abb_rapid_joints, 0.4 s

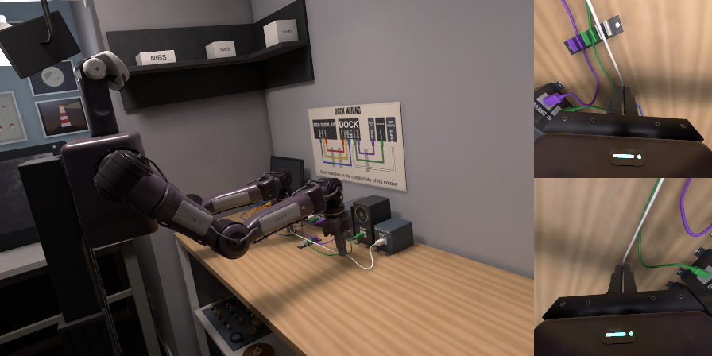R joints 41 -2 -10 59 -5 -97 69, 651 -165 41, 5 -8 -100, 83 56 0, 3. L joints 37 -3 -21 65 35 -101 55, 617 138 42, 4 6 -100, -94 34 -2, 3. Torso joints 787. Base. Camera 71 -1085 554, 36 91 -22, 91 -40 -15
T_ROB_R: MoveAbsJ [40.9,-2.1,-9.5,58.7,-4.7,-96.7,69.1], vmax, fine, tool0;
T_ROB_R: g_MoveTo 2.8;
T_ROB_L: MoveAbsJ [37.3,-2.7,-21.2,64.8,34.6,-101.4,55.0], vmax, fine, tool0;
T_ROB_L: g_MoveTo 2.9;
Set_torso [786.8];
Set_base [0.0,0.0,0.0];

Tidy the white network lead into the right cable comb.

T_ROB_R: MoveAbsJ [40.7,-1.9,-10.1,55.9,-4.4,-93.7,69.0], vmax, fine, tool0;
T_ROB_R: g_MoveTo 0.0;
T_ROB_L: MoveAbsJ [36.5,-3.6,-19.9,62.3,34.2,-98.0,54.6], vmax, fine, tool0;
T_ROB_L: g_MoveTo 0.0;
Set_base [0.0,-0.1,0.0];
